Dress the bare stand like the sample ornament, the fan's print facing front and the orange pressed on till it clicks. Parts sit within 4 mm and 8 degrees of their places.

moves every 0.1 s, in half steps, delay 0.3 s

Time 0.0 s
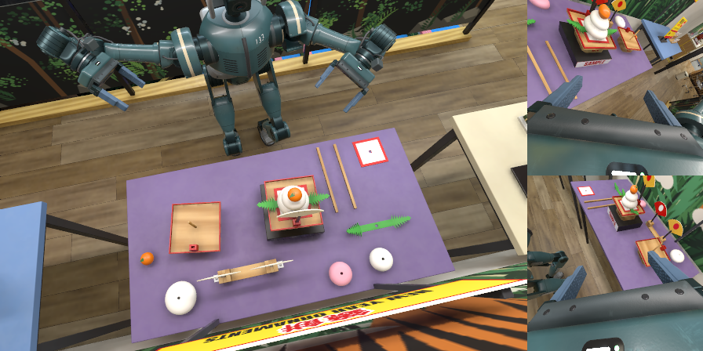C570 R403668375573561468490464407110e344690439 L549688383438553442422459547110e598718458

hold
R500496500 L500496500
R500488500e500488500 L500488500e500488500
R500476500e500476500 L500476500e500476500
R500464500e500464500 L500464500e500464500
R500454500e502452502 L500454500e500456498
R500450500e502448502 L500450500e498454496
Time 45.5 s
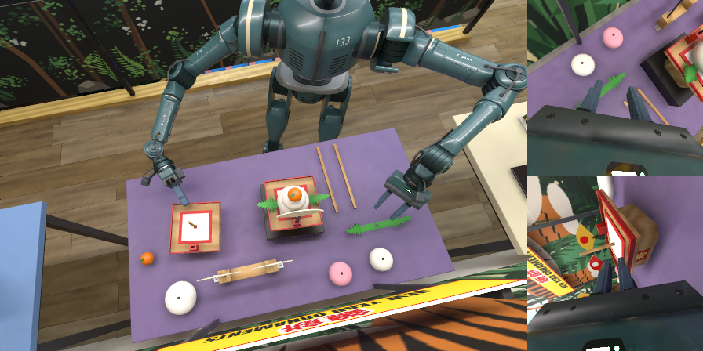C570 R428731310550529419485596524013e420707427 L589715298461581457425499566044e661661375

R530466501503492522540 L528550499498538500500
R553462486501488528540 L528550501498538500500
R563460478501486532540 L528550501498536500500
R561460476501484534540 L524548501500534500500
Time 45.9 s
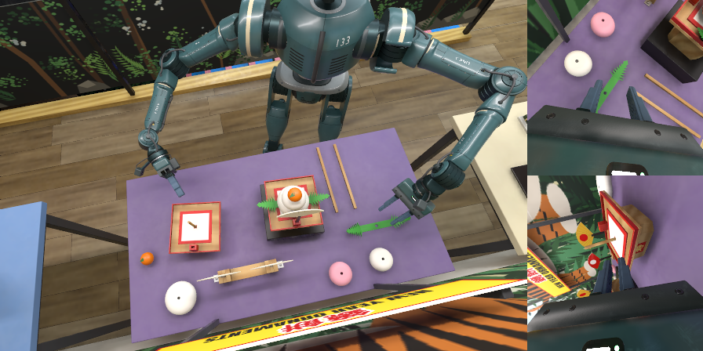C570 R426726316549536421479593529014e415699433 L595726298451581469446499584044e662665376

R553460472501484534540 L520546501500526500500
R543460467501486534540 L514544500498518500500e487512482
R529460463501486534540 L508540500
R517462459503484534540 L504528498500504498500
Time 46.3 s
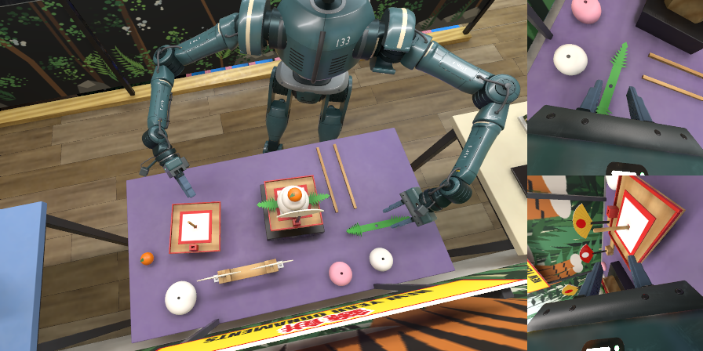C570 R436719313548546425459587527046e413693428 L600735298445581480466500594044e660670373

R506464454503484534533 L500520500
R496466450501486536500 L498510500500500500500
R492466450501486536500 L500506500
R494468450501486534500
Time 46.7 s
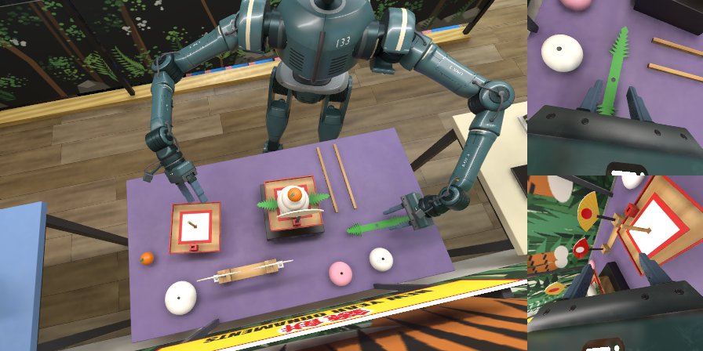C570 R445709305542559431433571521086e415690416 L603744298443581487477500597044e658673370

R498470450501486534500
R502474454501486534500
R505476458501486534500
R507480460501486532500
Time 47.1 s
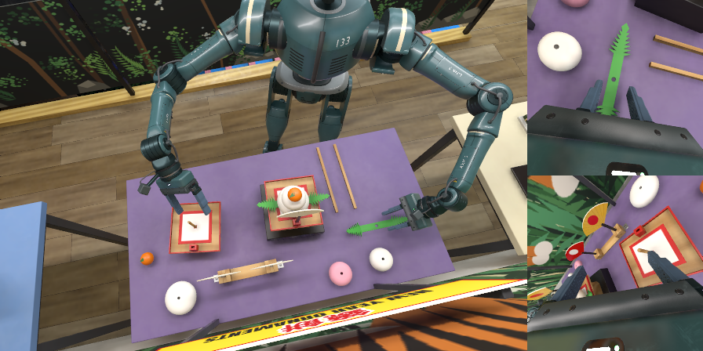C570 R444703296534569436417554514110e420685401 L602746298443581487477500597044e658673370

R511482462501486532500
R515484465501486532500
R519488469501488532500
R519490471499488528500
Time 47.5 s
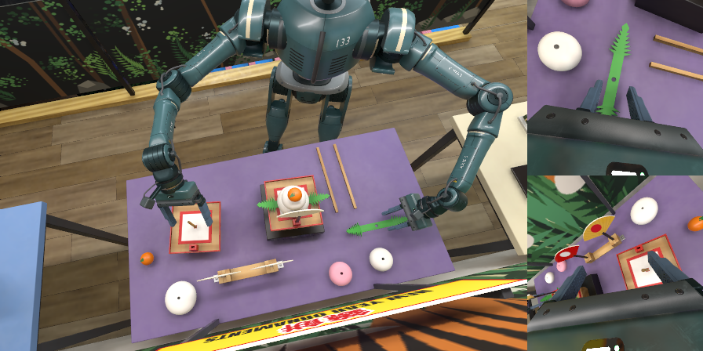C570 R445697285521577440405529504110e427679389 L602746298443581487477500597044e658673370

R517494479499490522500
R513496484499494516500
hold
hold
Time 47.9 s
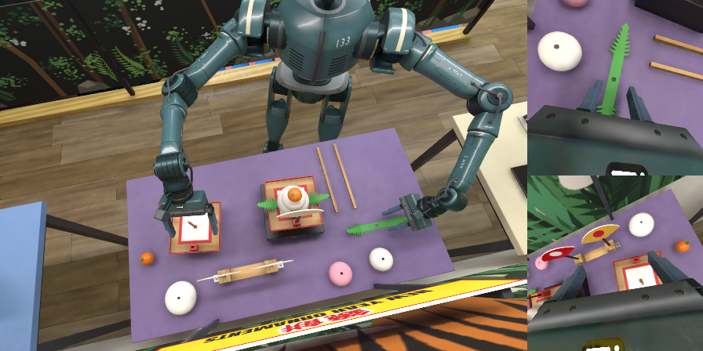C570 R448694278509581441400507495110e434673381 L602746298443581487477500597044e658673370

R500500500500500500500
R500500500
L500502500
L500514498500502500500
L500526496500504500497
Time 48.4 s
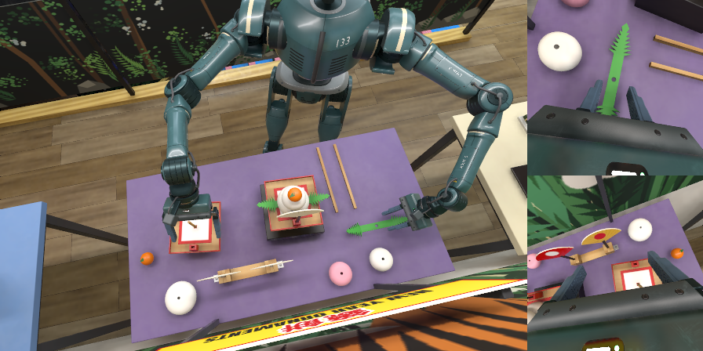C570 R450694276505581442400500492110e437672379 L602746298443581487477500597044e658673370

L498534496
L498534498500502500497
L500528500
L500518500500500500497
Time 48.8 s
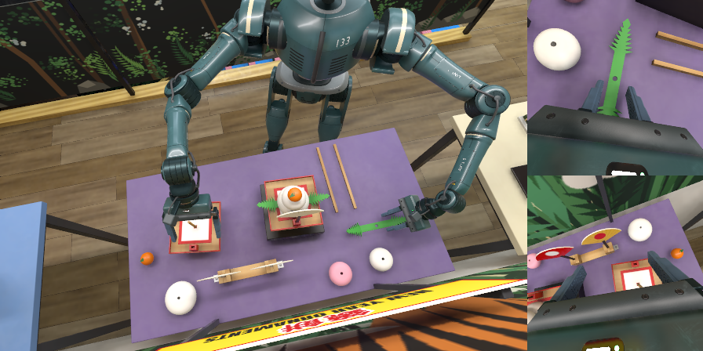C570 R450694276505581442400500492110e437672379 L603749297443581488479500598041e657675369

L500508500
L500504500500500500497
hold
L500506500500500500497
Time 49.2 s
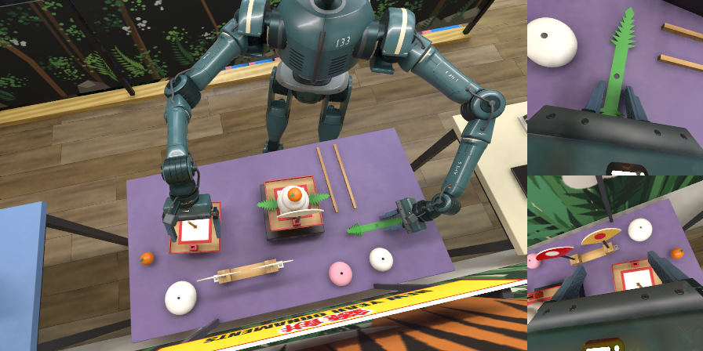C570 R450694276505581442400500492110e437672379 L602754297442581488480500598035e655677368

hold
L500506500500500500497
hold
L500506500500500498497
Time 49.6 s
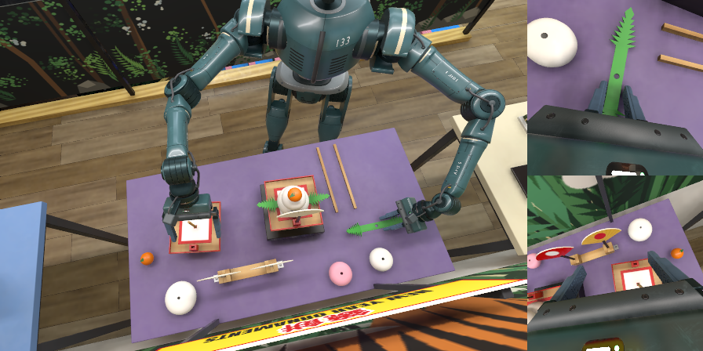C570 R450694276505581441400500492110e437672379 L602754297442581488480500598029e655677368

hold
L500506498500500500497
hold
L500506498500498500497
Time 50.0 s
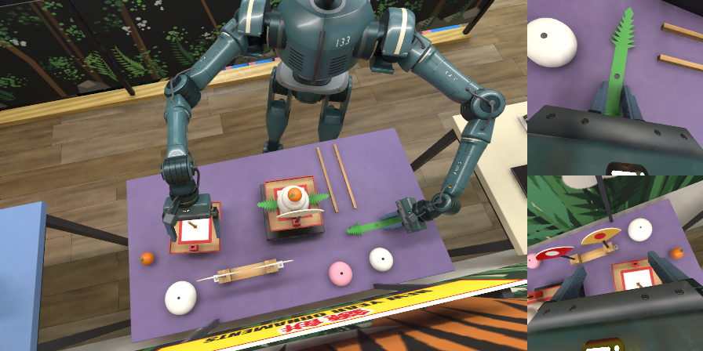C570 R450694276505581441400500492110e437672379 L602754297442581488480500598024e655677368

L500506498500498498497
L500506498500500498497
L500506498500500500497
L500506498500500500497
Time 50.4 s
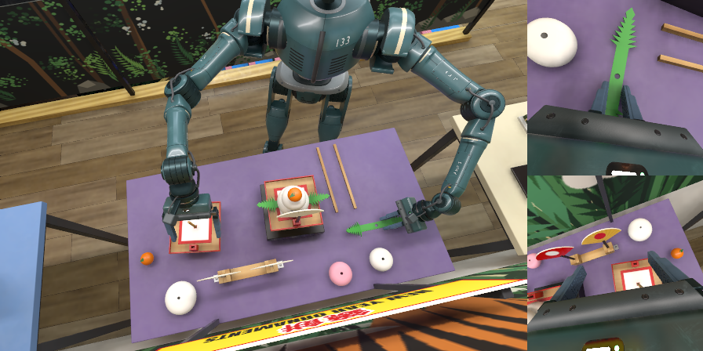C570 R450694276505581441400500492110e437672379 L602754297442581488479500598023e655678368

L500502500500500500497
L500488500500500498497
L498470500
L492446506500502500500
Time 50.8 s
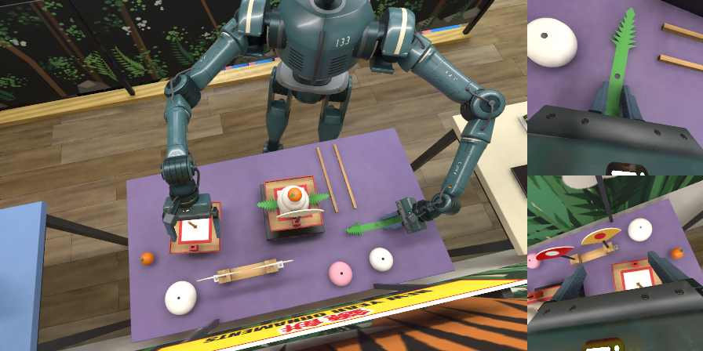C570 R450694276505581441400500492110e437672379 L602754297442581488480500598023e655678368

L484432511
L475418517500504500500
L465406523500508500500
L461400527500508500500
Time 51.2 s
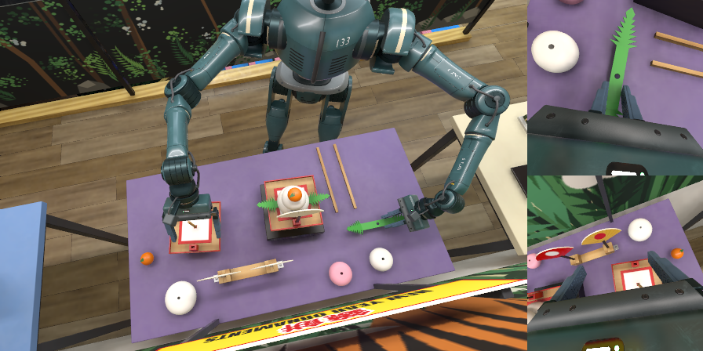C570 R450694276505581442400500492110e437672379 L601746298443581488480500598023e657675369

L459400527500508500500e506464510
L457402529500508502500e502462504
L451406530502510502500e500468502
L441416536502512500500
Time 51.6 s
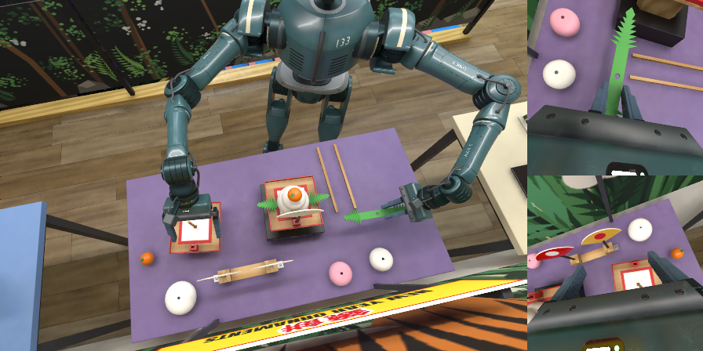C570 R450694276505581442400500492110e437672379 L594727303442581490484500599023e660668372

L429422540500514500500
L420436543500514500500
L414448545500514500500
L406460547500516500500
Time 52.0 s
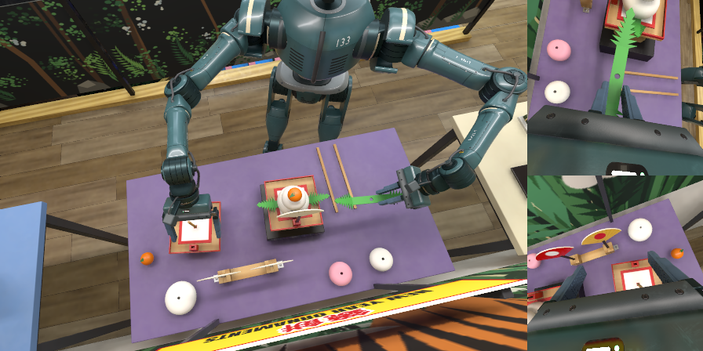C570 R450694276505581442400500492110e437672379 L583708309442581495492500600023e660662372

L402470547502518500500e461478463
L402480549502518502500e453476460
L402488549500518502500
L400492551500518502500
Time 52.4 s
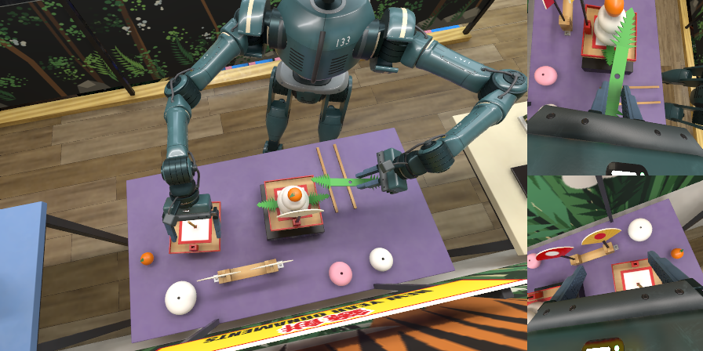C570 R450694276505581442400500492110e437672379 L564697319442581501503500600023e655657367

L400496551500518500500
L400502551500518500500
L402506551500520500500e425484461
L406510549500520502500
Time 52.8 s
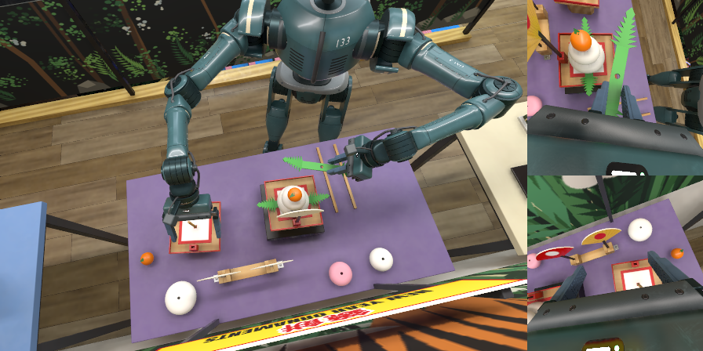C570 R450694276505581442400500492110e437672379 L543695329442581510516500599023e644653358

L414512543500518502500
L435514536500514502500
L457510523500508500500
L480504511500504500500
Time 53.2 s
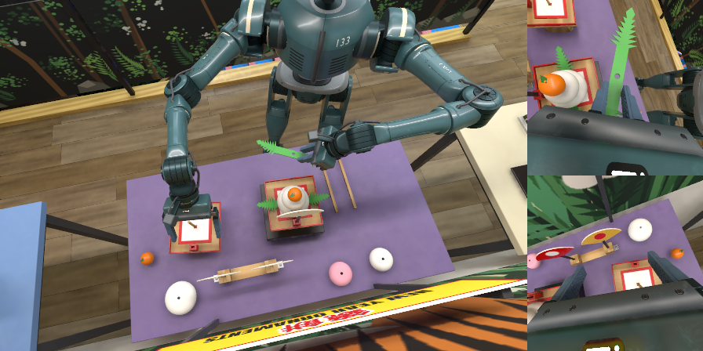C570 R450694276505581442400500492110e437672379 L525696338444581517528500596023e628650350

hold
L500500500
hold
hold
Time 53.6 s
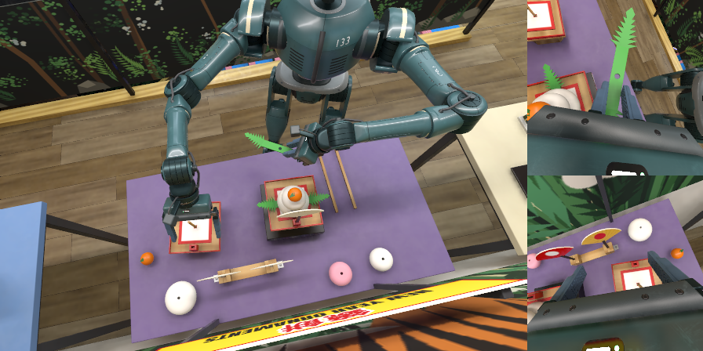C570 R450694276505581442400500492110e437672379 L515698344445581521535500593023e618651346

B500498501
B501495503
B502491506
B503487508
B504483511
B505480513
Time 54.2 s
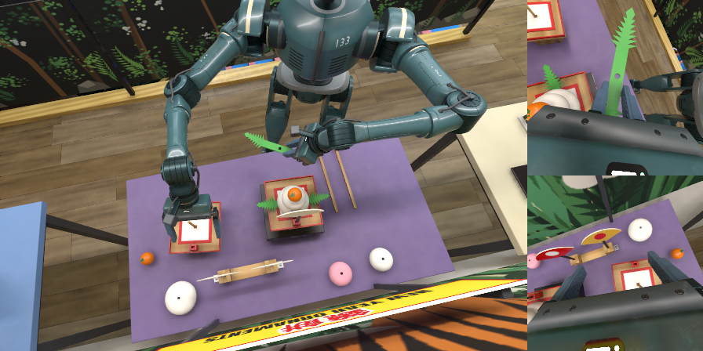C570 R450694276505581442400500491110e436672379 L514698343445581521535500594023e618651346

B506477515
B507474517
B507471519
B508469520
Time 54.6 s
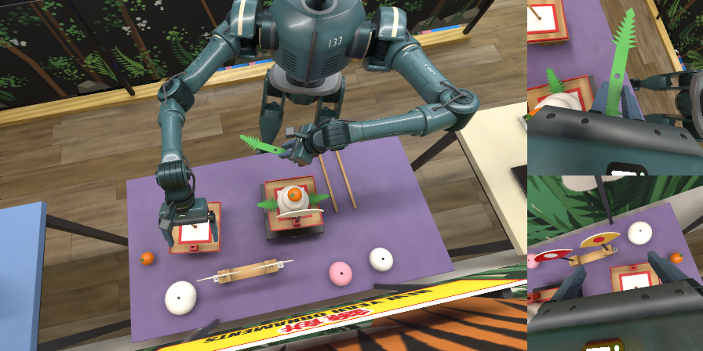C570 R448694273507581442401500488110e431672375 L510698342444581519532500595023e614651348

B508467522
B509464523
B509463524
B510462525
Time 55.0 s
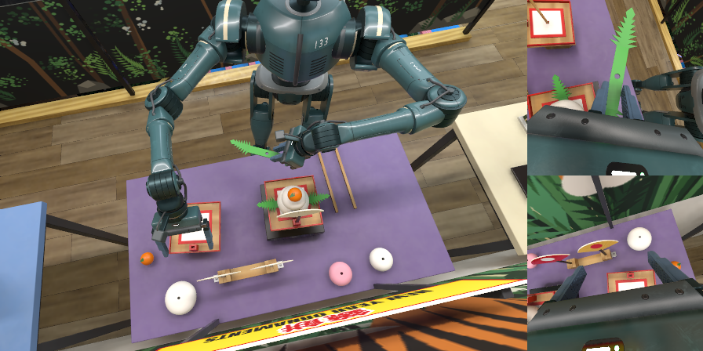C570 R445694267510581442401500483110e423672368 L504698339443581516527500596023e607651351

B510461526
B511460526
B510460526
B510460526
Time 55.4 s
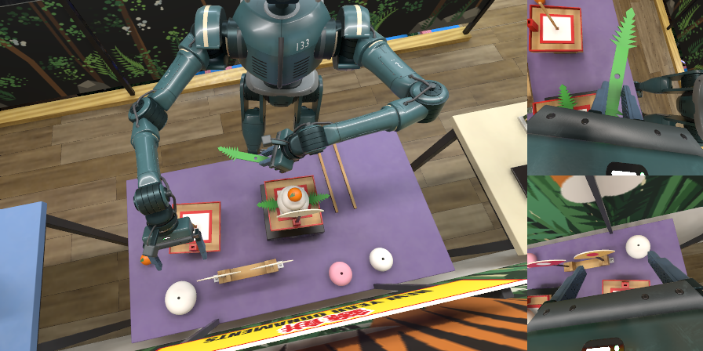C570 R442694259514581443403500476110e412672359 L495698336443581512520500598023e597651354

B510461525
B510462524
B509464524
B509465523
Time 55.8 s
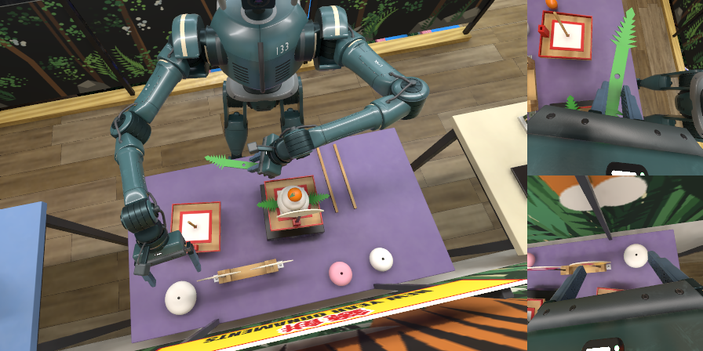C570 R439694250518581444405500469110e402672347 L486698331442581508513500599023e586651357

B508467521
B508470520
B507472518
B506475516
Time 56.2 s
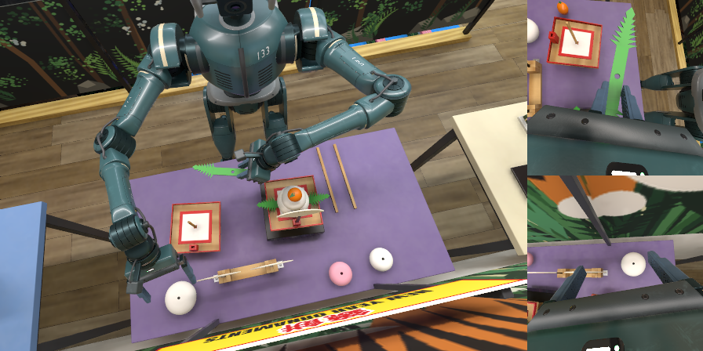C570 R436694242522581446407500462110e393672336 L478698325441581503506500600023e576651359

B505478514
B505482512
B504485510
B503488508
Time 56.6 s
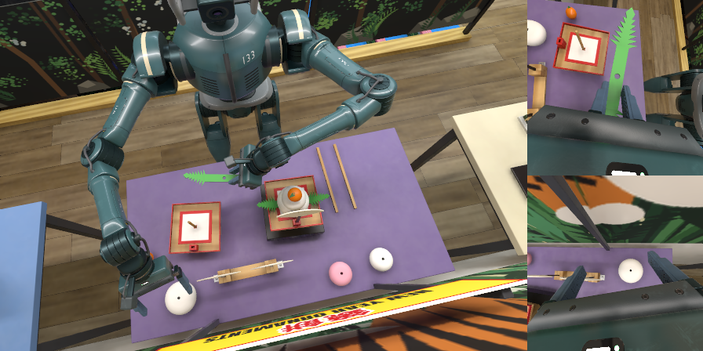C570 R435694236525581447409500458110e386672327 L473698321441581501501500600023e568651360

B502492505
B501496503
hold
hold
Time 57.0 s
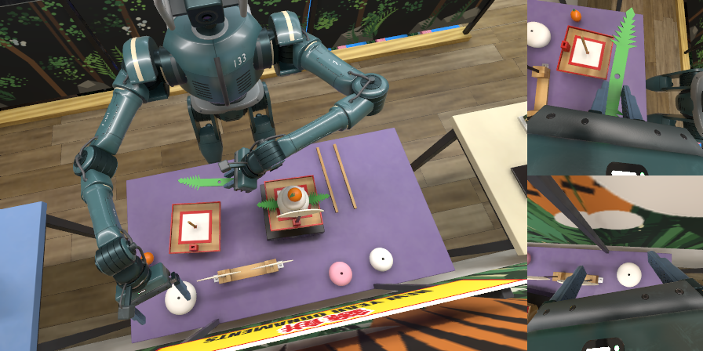C570 R435694231527581448411500454110e383672322 L469698318441581498497500600023e564651360

hold
hold
L486506488
L473512473
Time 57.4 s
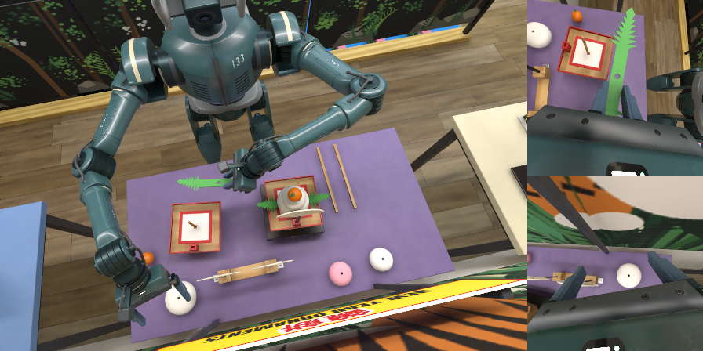C570 R435694231527581448411500454110e383672321 L468698318441581498497500600023e563651360

L454520454
L440526440
L434530434
L436528436
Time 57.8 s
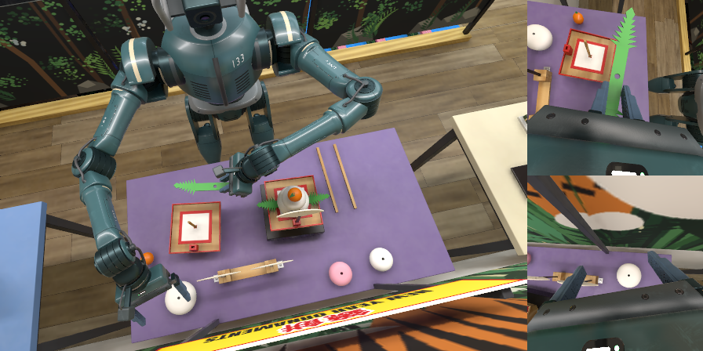C570 R435694231527581448411500454110e383672321 L465699314441581498497500600023e560651358

L446522448
L459518461
L475518473
L486520486
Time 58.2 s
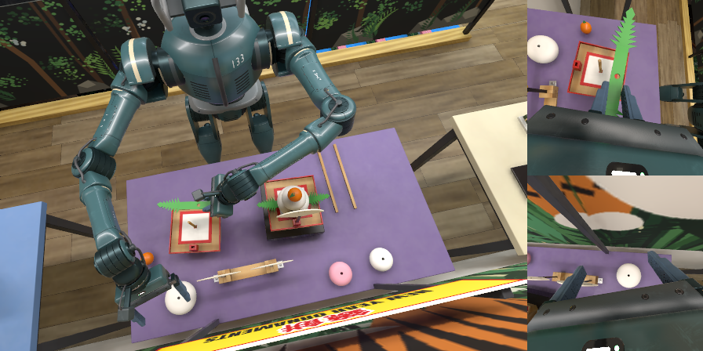C570 R435694231527581448411500454110e383672321 L453705302442581499497499600023e544656348

L494516494
L498510498
L500506500
hold
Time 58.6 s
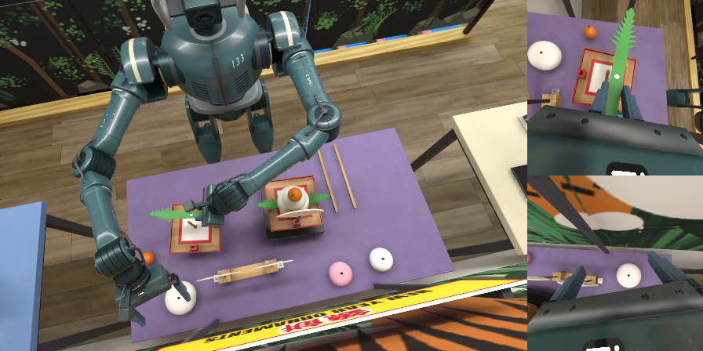C570 R435694231527581448411500454110e383672321 L447709296441581498497500600023e536660345

hold
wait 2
L490504488500496502500
L483508475
L483514477500496502500
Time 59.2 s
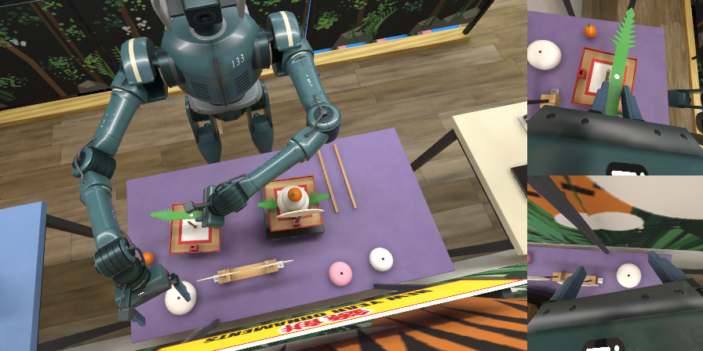C570 R435694231527581448411500454110e383672321 L447711296441581498497500600023e536661345

L490514488
L496516496
L498516498
L500516498
